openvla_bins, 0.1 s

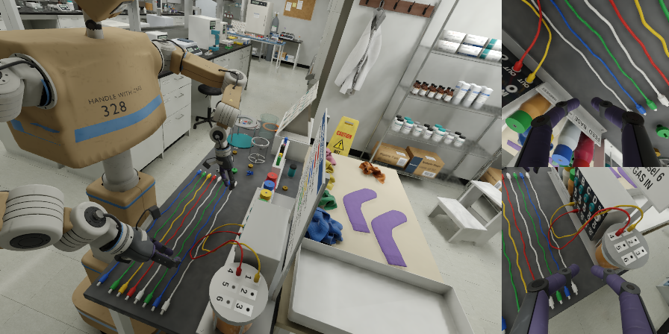R -196 221 584, 41 50 76, 72 32 -61, 17, tips 0 -17 146, 0 16 146. L -93 77 977, 9 87 49, -55 -37 75, 17, tips 0 17 146, 0 -16 147. Base. Camera 752, 16 -81 -57

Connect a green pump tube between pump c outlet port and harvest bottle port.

117 137 134 117 109 132 35 128 128 128 128 128 128 124 117 142 132 109 124 34 128 128 128 128 128 128 128 128 128
